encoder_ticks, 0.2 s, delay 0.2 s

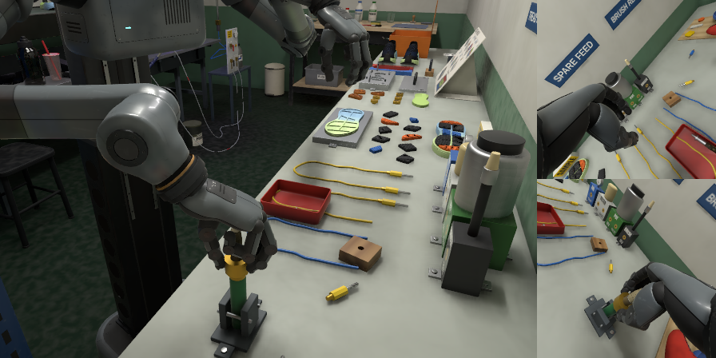R joints 19 55 -31 107 62 -55 -8, 564 -226 135, -1 0 -100, 72 69 -1, 26, tips 16 26 123, 26 69 125, 6 68 124, -13 41 58. L joints 16 52 -23 144 31 -97 55, 469 185 305, 0 0 -100, -100 0 0, 34, tips 17 -22 123, 26 -72 124, 6 -72 124, -13 -40 67. Torso joints 807. Base. Camera 881 -531 487, -57 68 -46, 76 65 0
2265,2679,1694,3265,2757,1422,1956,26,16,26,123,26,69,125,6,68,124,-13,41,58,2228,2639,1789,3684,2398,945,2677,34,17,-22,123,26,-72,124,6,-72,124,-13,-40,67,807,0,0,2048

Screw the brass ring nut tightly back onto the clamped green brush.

2187,2510,1689,3312,2205,1231,2610,12,21,59,110,24,50,119,6,52,118,-13,42,57,2226,2639,1787,3683,2394,949,2677,34,17,-22,124,26,-72,124,6,-72,124,-13,-40,67,809,0,0,2048
